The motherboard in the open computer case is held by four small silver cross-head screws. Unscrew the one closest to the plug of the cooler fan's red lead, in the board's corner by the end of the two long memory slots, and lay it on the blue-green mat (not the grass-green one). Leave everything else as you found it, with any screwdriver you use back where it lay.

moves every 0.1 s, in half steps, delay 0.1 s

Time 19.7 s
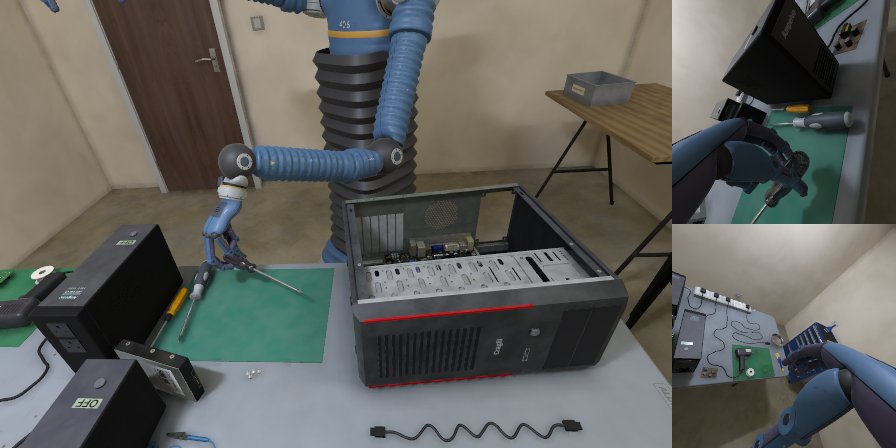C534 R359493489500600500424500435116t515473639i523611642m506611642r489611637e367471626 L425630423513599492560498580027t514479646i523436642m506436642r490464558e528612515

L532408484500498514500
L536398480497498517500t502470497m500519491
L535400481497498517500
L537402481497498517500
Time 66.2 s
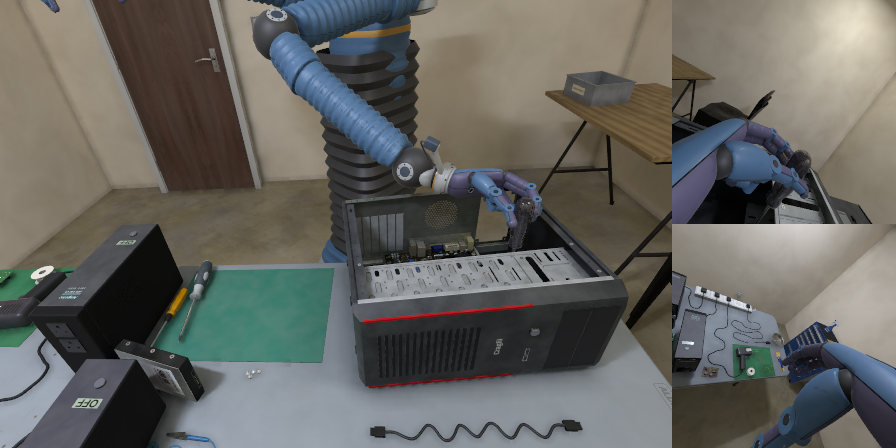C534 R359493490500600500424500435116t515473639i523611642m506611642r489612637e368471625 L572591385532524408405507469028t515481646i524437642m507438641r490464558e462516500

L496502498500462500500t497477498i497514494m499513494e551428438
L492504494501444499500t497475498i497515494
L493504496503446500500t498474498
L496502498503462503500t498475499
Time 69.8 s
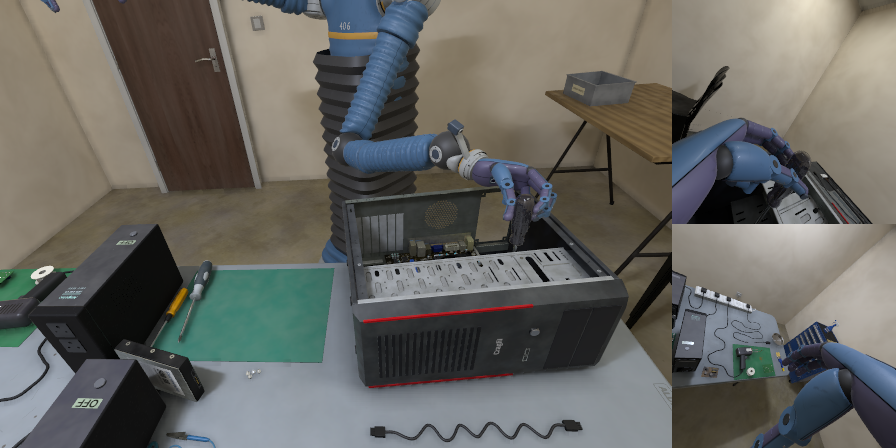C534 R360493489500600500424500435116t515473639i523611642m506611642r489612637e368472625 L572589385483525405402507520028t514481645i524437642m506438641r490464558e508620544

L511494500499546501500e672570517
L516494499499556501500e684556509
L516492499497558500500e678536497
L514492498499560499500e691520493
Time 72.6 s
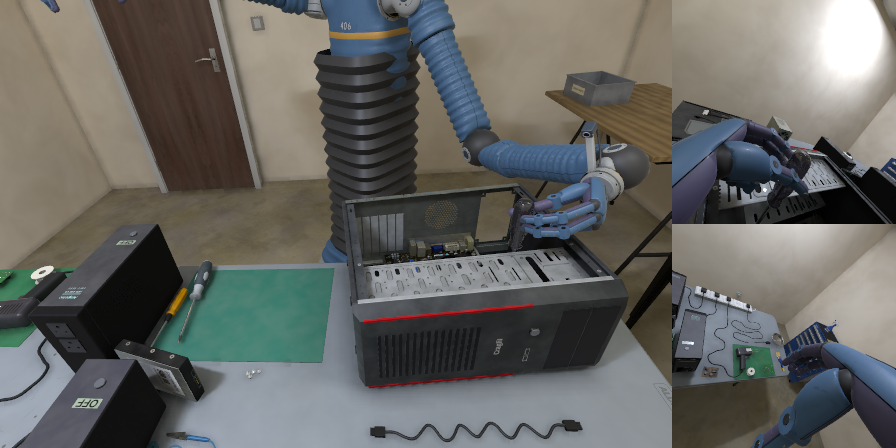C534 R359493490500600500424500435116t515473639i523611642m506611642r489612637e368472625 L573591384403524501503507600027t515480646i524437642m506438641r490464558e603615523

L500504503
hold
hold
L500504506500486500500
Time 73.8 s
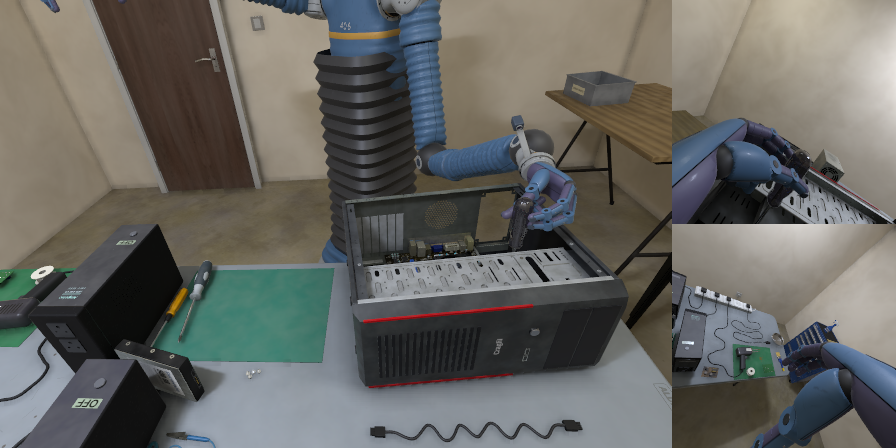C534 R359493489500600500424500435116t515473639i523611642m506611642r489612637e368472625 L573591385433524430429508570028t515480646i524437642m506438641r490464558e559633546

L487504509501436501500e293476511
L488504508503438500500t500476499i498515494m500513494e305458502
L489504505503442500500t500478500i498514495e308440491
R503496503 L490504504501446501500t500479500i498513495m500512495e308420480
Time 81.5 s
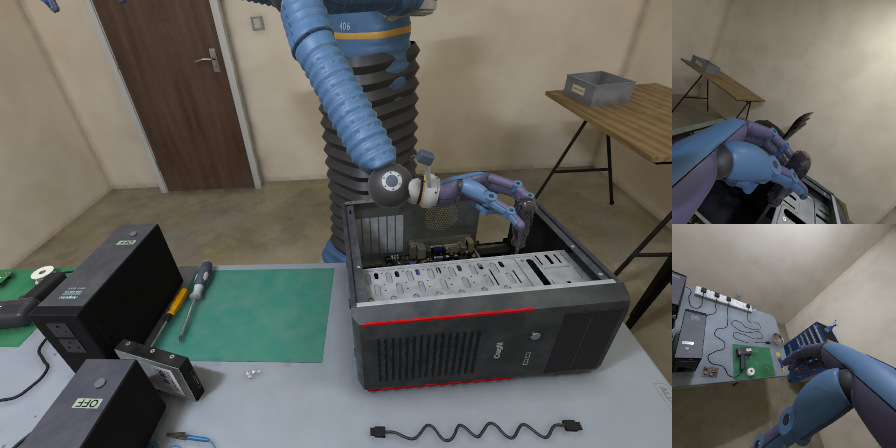C534 R359493489500600500424500435116t515473639i523611642m506611642r489612637e368472626 L572589384567525430426506433028t513481645i524438641m507438641r490464558e479496484

Lt503474499e503506497
Lt503473499
hold
Li498515495m500514494
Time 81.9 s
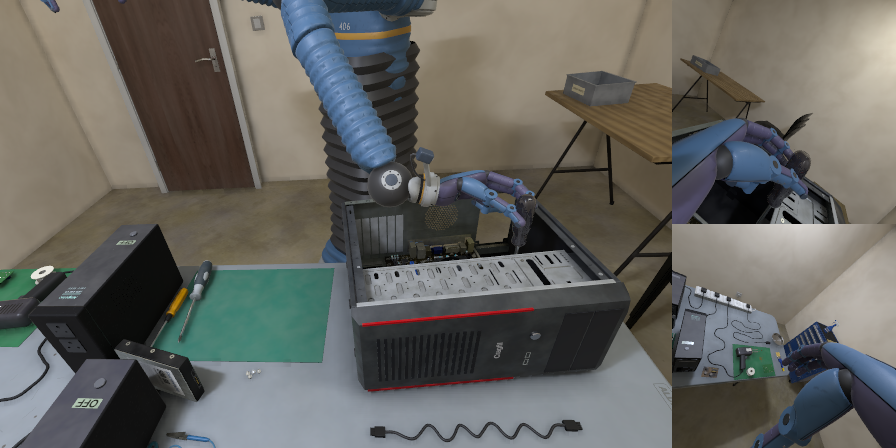C534 R359493489500600500424500435116t515473639i523611642m506611642r489612637e368472625 L571589384567525430426507433028t514480646i523437642m506438641r490464558e479495484

hold
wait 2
L501494504
hold
L500494503
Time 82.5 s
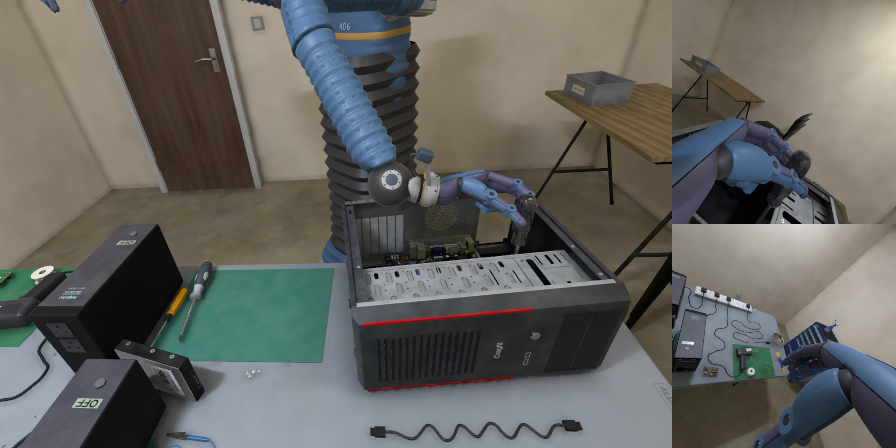C534 R359493489500600500424500435116t515473639i523611642m506611642r489612637e368472625 L572588384567525430426507433028t514480646i523437642m507438641r490464558e479495484

hold
L501496504500506500500
L503496506501518501500t503475499m499513494
L507494507501534501500
L511492509500554500500
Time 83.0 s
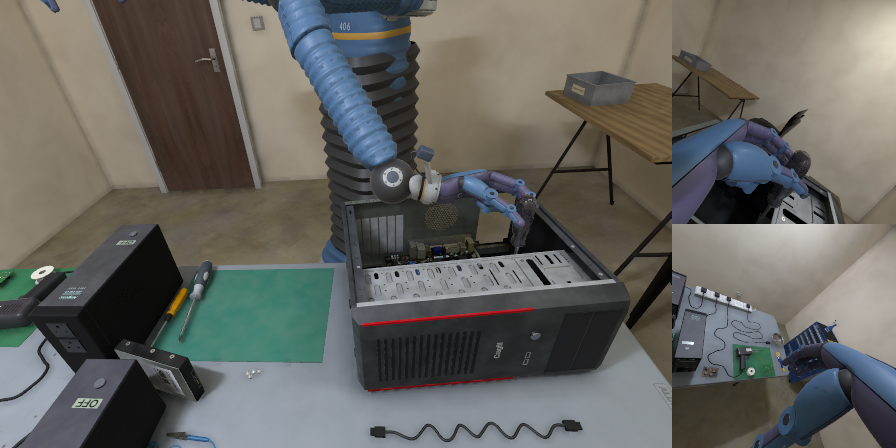C534 R360493489500600501424500435116t515473639i523611642m506611642r489612637e368472626 L572589384557526422418506443028t514481646i523437642m507438641r490464558e473497488

L511494509500560500500e420612578
L507496510501542499500e449596556
L505496509500522500500e476562530
L504498504500514500500e484556526
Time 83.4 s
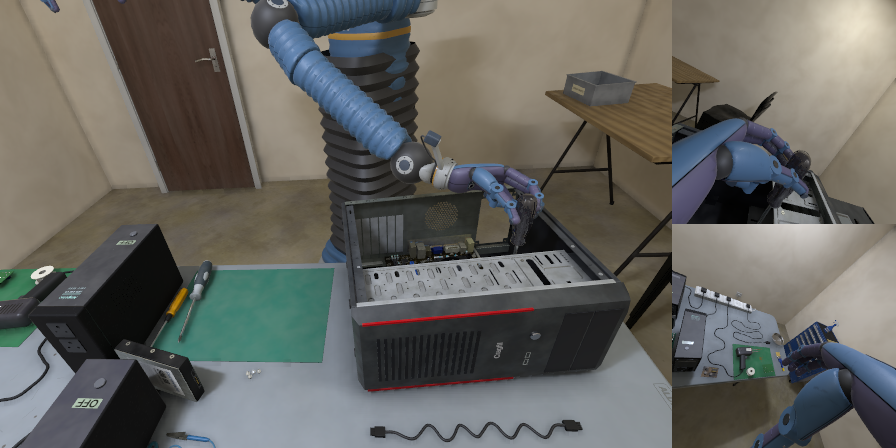C534 R359493490500600500424500435116t515473639i523611642m506611642r489612637e368472625 L572589384530526408404507471028t514481646i523437642m506438641r490464558e461516501

L504494502500514500500e486558526
L504494504500514500500
L506496503500514500500e492588535
L501496504499512499500
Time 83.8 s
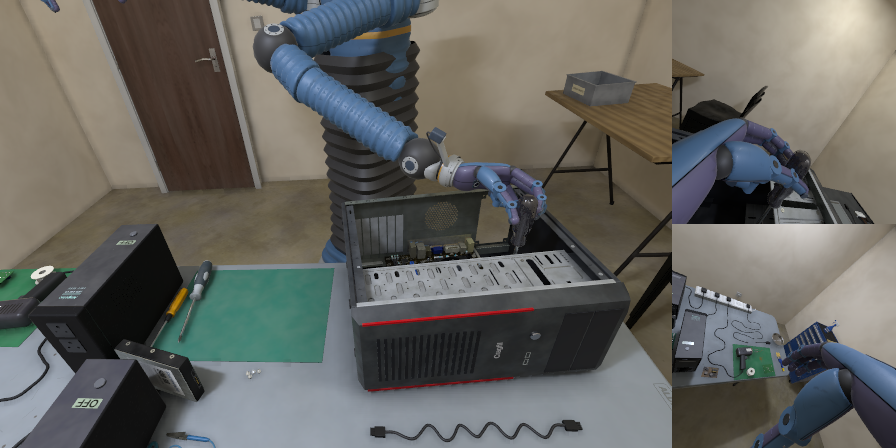C534 R360493489500600500424500435116t515473639i523611642m506611642r489612637e368472625 L572589384520527406402506481028t514481646i523437642m506438641r490464558e458534509

L507492507499510499500e500574530
L508490509499510499500e503504497
L508492506500512500500e507440463
L506492503499514501500e510440464
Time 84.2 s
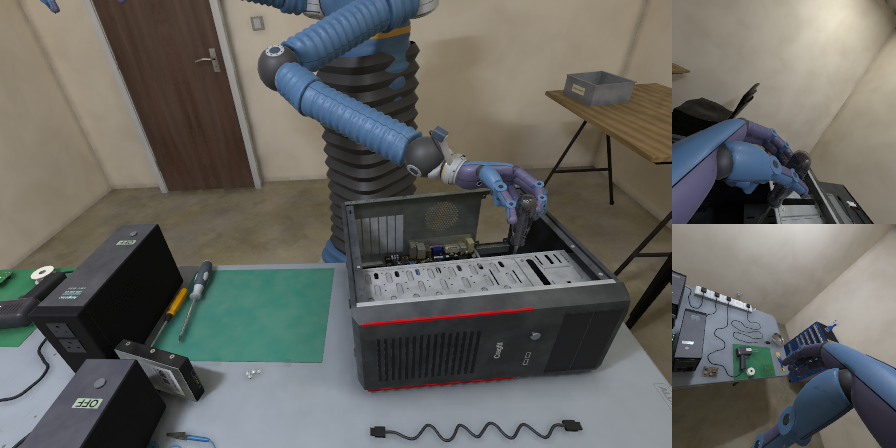C534 R359493489500600500424500435116t515473639i523611642m506611642r489612637e368472625 L572588384513526404401507489028t514481646i523437642m506438641r490464558e458535509

L504498504500514500500e512456469
L504494502500520500500e523442457
L507492502501536499500e539432439
L510494502503548500500e557444427
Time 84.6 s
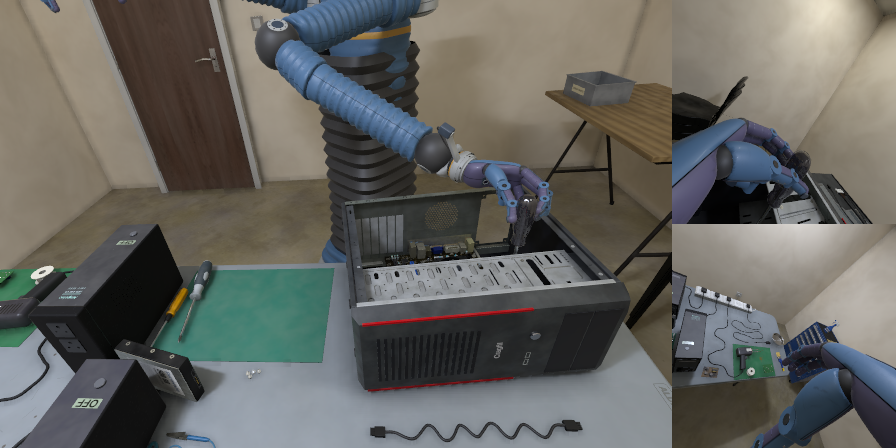C534 R359493489500600500424500435116t515473639i523611642m506611642r489612637e368472625 L572588384497526404400508506028t514481646i523437642m506438641r490464558e463521499

L511498500503558500500e569470424
L513496499500570500500e580502422
L516494499500570500500e575560440
L514496503500550500500e533628494
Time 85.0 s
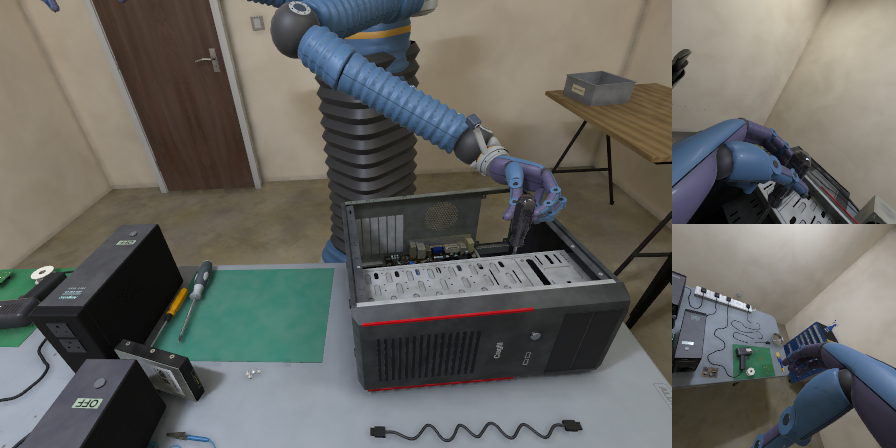C534 R360493490500600500424500435116t515473639i523611642m506611642r489612637e368472625 L572589383454527416413507549028t514481646i523437642m506438641r490464558e478521484

L506494503500530500500e503652533
L498494504500520500500e506626533
R497498506 L500492503497518500500e518588516
L503494500497518500500e525566506
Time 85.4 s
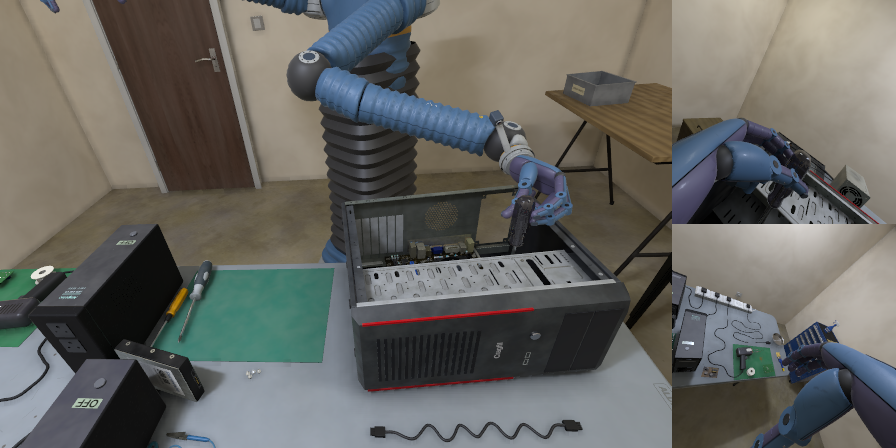C534 R359493489500600500424500435116t515473639i523611642m506611642r489612637e368472625 L572588384439528426424507565028t514481646i523437642m506438641r490464558e480546489

R504494504 L507498499500518500500e530560502
L506496500500518500500
L504496502499518501500e530538494
R498498504 L503494497499530501500
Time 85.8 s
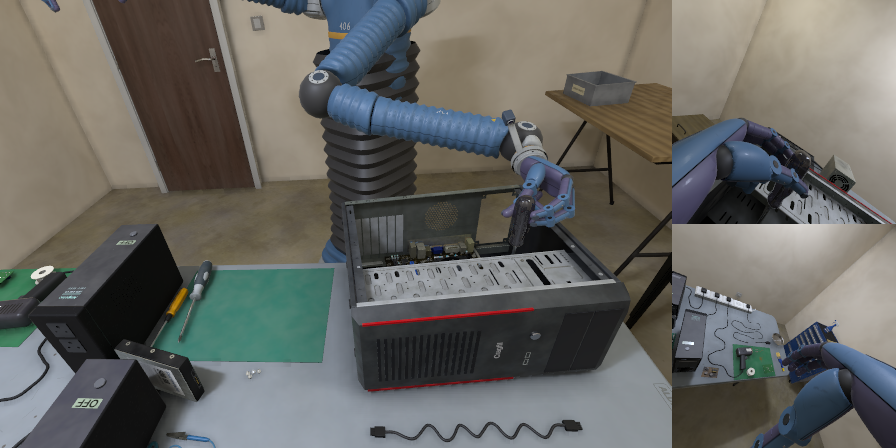C534 R360493489500600500424500435116t515473639i523611642m506611642r489612637e368472625 L572589384430528434433506574028t514481646i523437642m506438641r490464558e487556489

L507494493499554499500
L510494490499572499500e630578460
L512498492500574500500e640576465
L509500492500568500500
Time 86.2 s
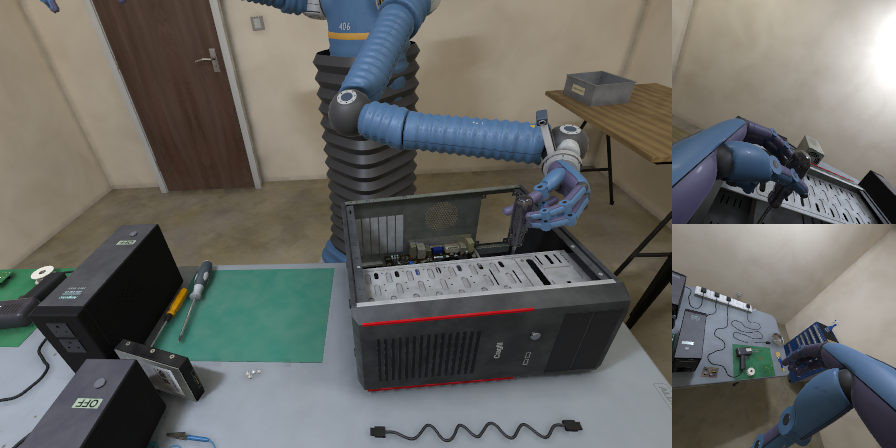C534 R360493489500600500424500435116t515473639i523611642m506611642r489612637e368472625 L572589384408528472473506596028t514481646i523437642m506438641r490464558e510570481

L506498495499554501500e607540479
R497498506 L501496499499540501500e582540494
L499498501500520500500
L500496503500506500500
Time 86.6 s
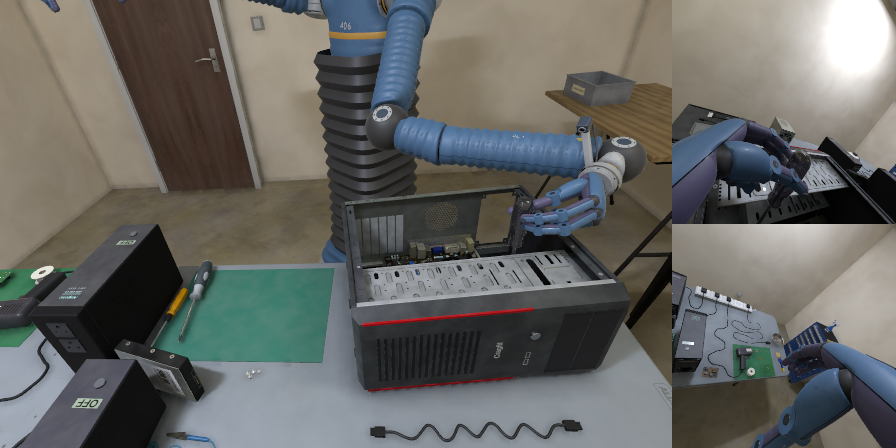C534 R359493489500600500424500435116t515473639i523611642m506611642r489612637e367472626 L572590384404528501502506600028t514481646i523437642m506438641r490464558e527577479

hold
hold
hold
R503496503
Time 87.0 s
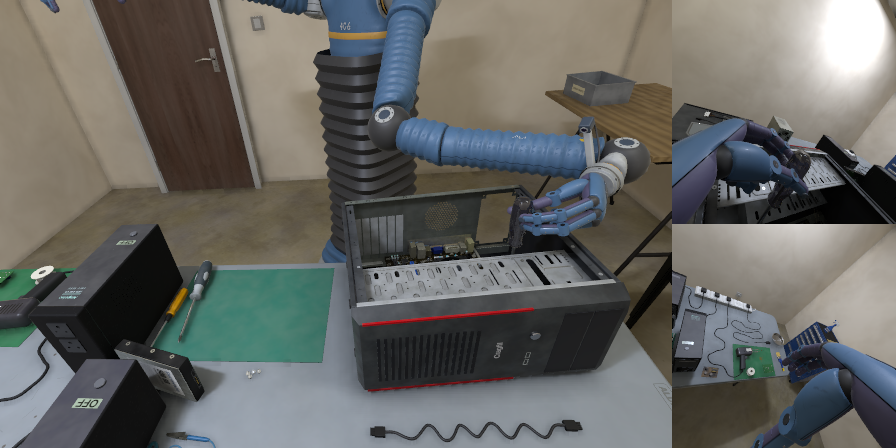C534 R359493489500600500424500435116t515473639i523611642m506611642r489612637e368472626 L572590384404528501503506600028t514481646i523437642m506438641r490464558e527577479

L501496501
hold
Lt501475498i499514494
hold
hold
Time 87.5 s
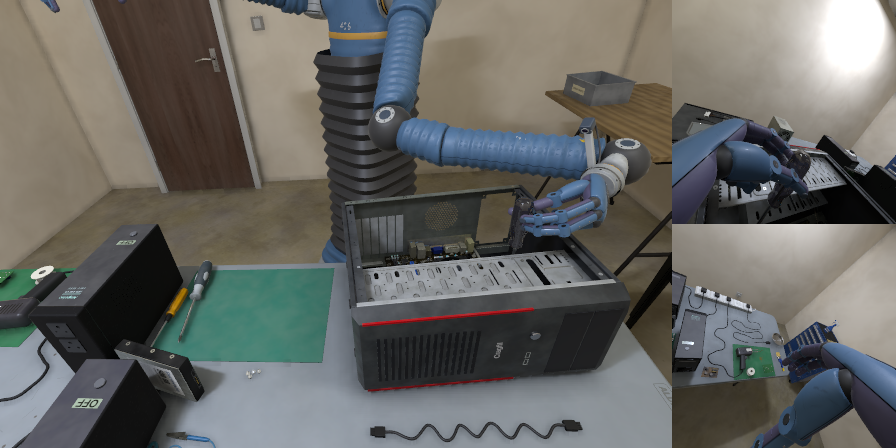C534 R359493489500600500424500435116t515473639i523611642m506611642r489612637e368472626 L572590384404528501503506600028t514481645i524437642m506438641r490464558e527577479

Lt503476500i498513495m499512495
Lt503480500i498511496m499511495e507510504
L501496504t503482500m499510496e510518510
L501496507m500510496e511522512
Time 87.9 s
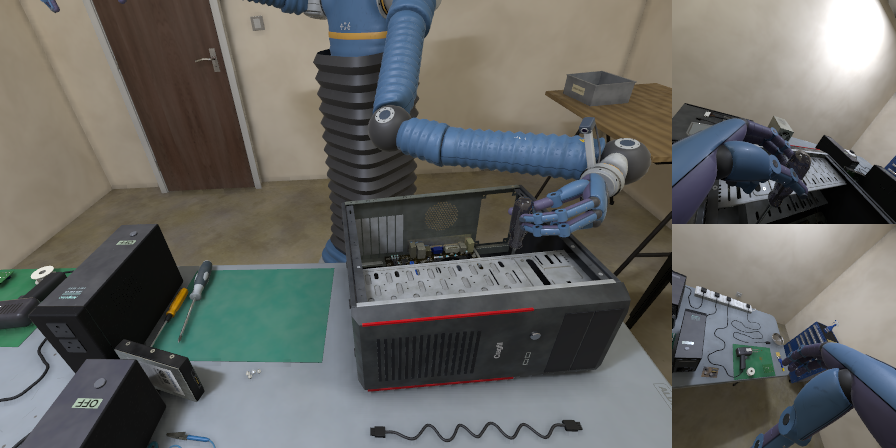C534 R359493489500600500424500435116t515473639i523611642m506611642r489612637e368472626 L572590384404528501503506600028t514481645i524437642m506438642r490464558e528579480

Le511522512
Li499511496
L501494504
hold
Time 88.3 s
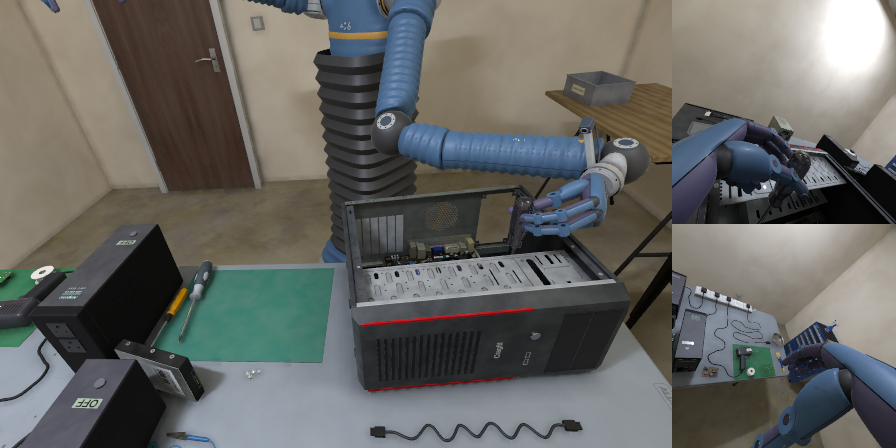C534 R360493489500600500424500435116t515473639i523611642m506611642r489612637e368472626 L573590384404528501503506600029t514482645i524437642m506438642r490464558e529581481

hold
Lt502483500i498510496m499509496
hold
Li498510497
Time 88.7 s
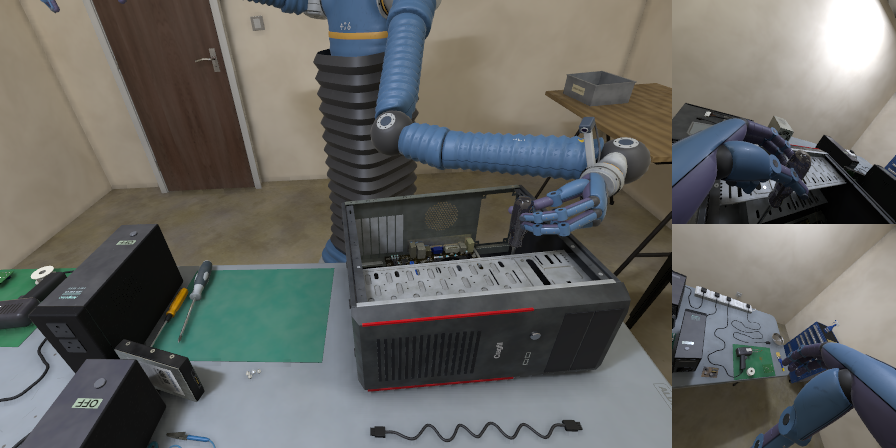C534 R359493489500600500424500435116t515473639i523611642m506611642r489612637e368472626 L573590384404528501503506600029t514482645i524437641m506438642r490464558e529581481

Lt502483501
L500494506
hold
L500494503t502482500i498511496m500510496
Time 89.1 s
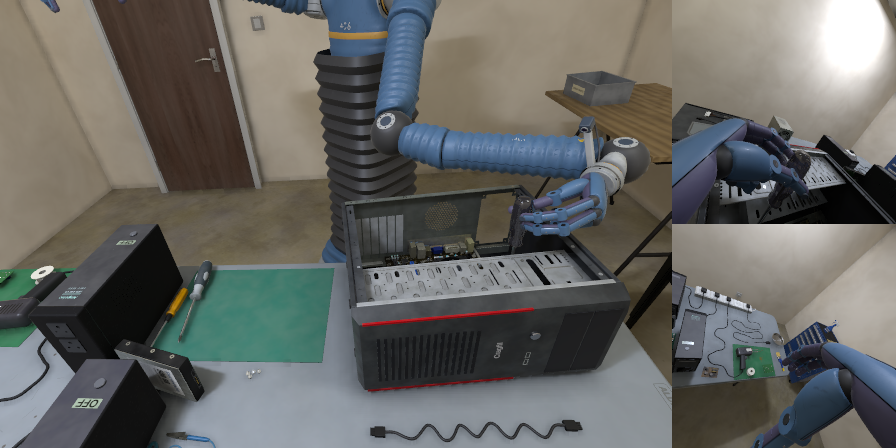C534 R360493489500600500424500435116t515473639i523611642m506611642r489612637e368472626 L573590385404528501503506600029t515481645i524437642m506438641r490464558e528581481

Lt502479499i498513495m500511495
Lt502477499m500512495
L499496501e508514506
L497496500t501479500m500511495e512522510
L499496499t501481501i498512496m500510496e514522512
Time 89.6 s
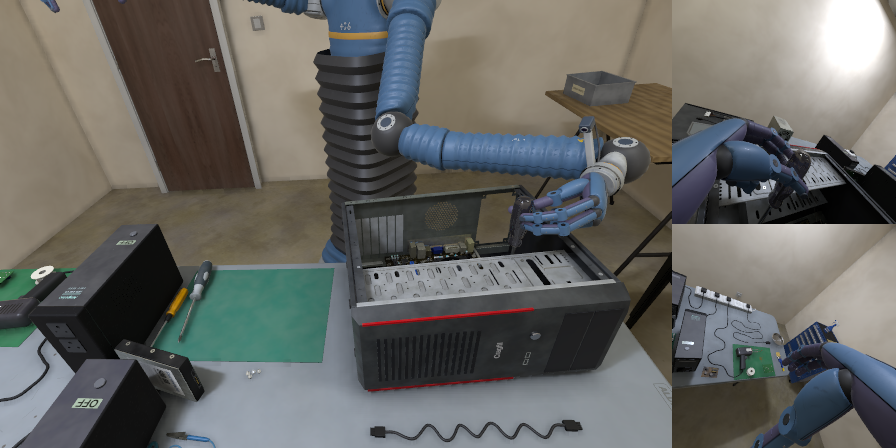C534 R359493489500600500424500435116t515473639i523611642m506611642r489612637e368472626 L572590384404528501503506600028t515481645i524437642m506438641r490464558e529583482

L499496499t501482500i498511496e514518509
Lt502483500e510512507
L500498503t502478499i499513495m499511495
L501498504t502477500m499512495
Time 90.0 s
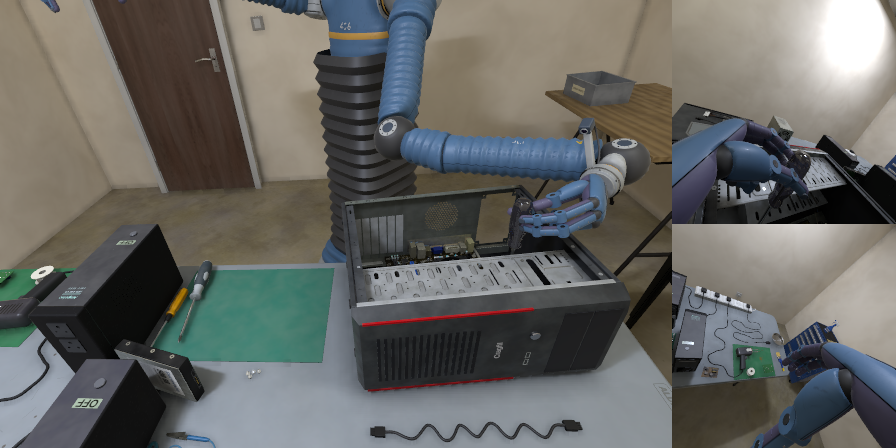C534 R360493489500600500424500435116t515473639i523611642m506611642r489612637e368472626 L572590384404528501503506600029t514481645i523437642m506438642r490464558e531586484

L500500503
L500502503t502479500m500511495
L500502503
L501502504
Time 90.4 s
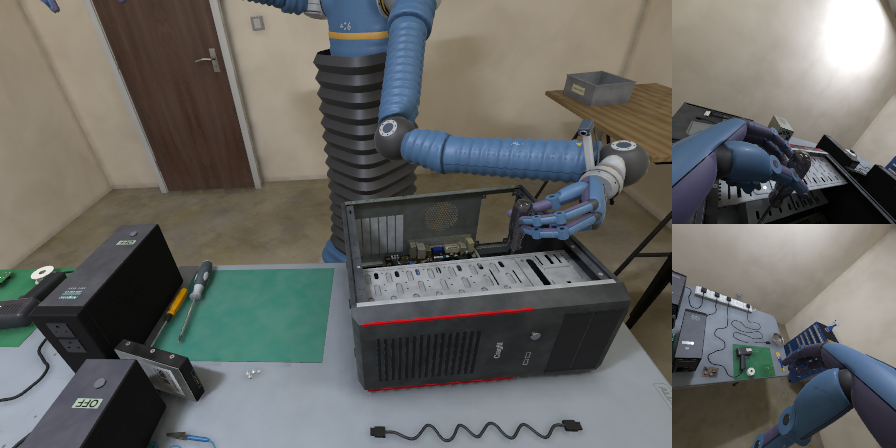C534 R359493490500600500424500435116t515473639i523611642m506611642r489612637e368472626 L572591384404528501503506600028t515481645i524437642m506438641r490464558e531586484

hold
hold
L499500501
L499500501500498500500
L498502507500486500500
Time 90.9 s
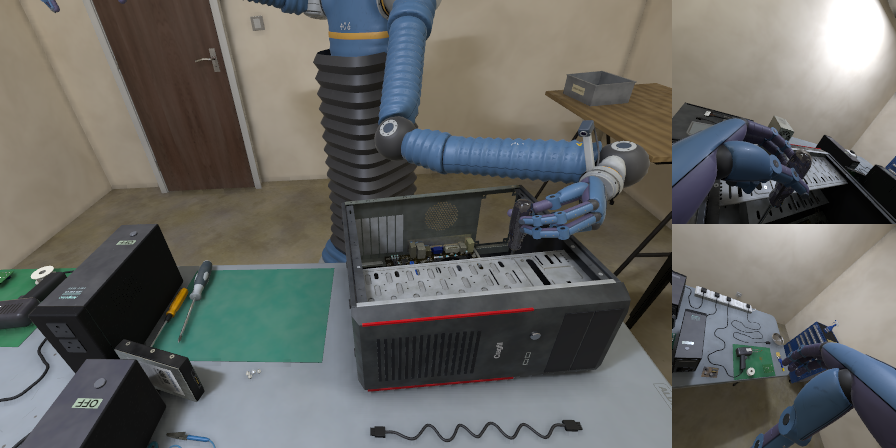C534 R360493489500600500424500435116t515473639i523611642m506611642r489612637e368472625 L572591383404528500502507600028t516481645i525437642m506438641r490464558e531586484

L498502510500472500500
L495502513500452500500e410500535
L494502517501434499500t499479499e375490548
L490500518501426499500e357478558
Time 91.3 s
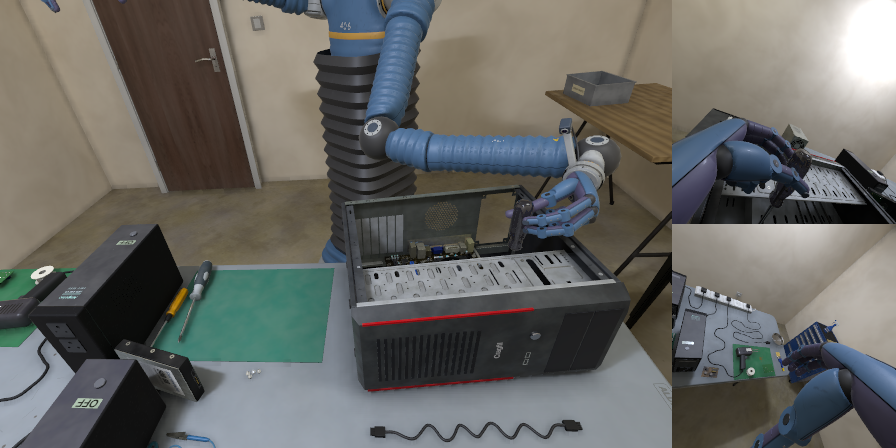C534 R360493490500600500424500435116t515473639i523611642m506611642r489612637e368472625 L572591384409528469470507595028t516481645i525437642m506438641r490464558e514586491

L490502518501424499500e355464562
L490502515500424500500e358446562
L490502512500424500500t499480500i497512496m500510496e364430559
L487500509501428499500t499482500e374406547
